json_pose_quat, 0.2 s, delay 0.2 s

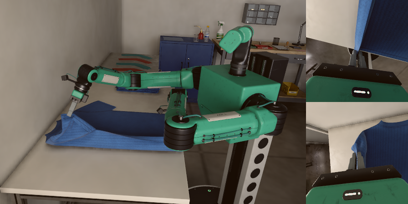R 788 -236 181, 47 13 -88, -25 -93 -27, 4. L 304 -41 80, -2 17 -99, -38 -91 -15, 6. Base. Camera 844 886 731, -36 -84 -40, -93 37 5
{"right": {"position": [0.788, -0.236, 0.181], "rotation": [0.103, -0.956, 0.153, -0.227], "gripper": 0.004}, "left": {"position": [0.304, -0.041, 0.080], "rotation": [0.080, -0.977, 0.194, 0.027], "gripper": 0.006}, "base": [0.000, 0.000, 0.000]}

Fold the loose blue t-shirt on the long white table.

{"right": {"position": [0.759, -0.306, 0.177], "rotation": [0.123, -0.945, 0.213, -0.216], "gripper": 0.006}, "left": {"position": [0.293, -0.069, 0.080], "rotation": [0.101, -0.975, 0.194, 0.035], "gripper": 0.007}}
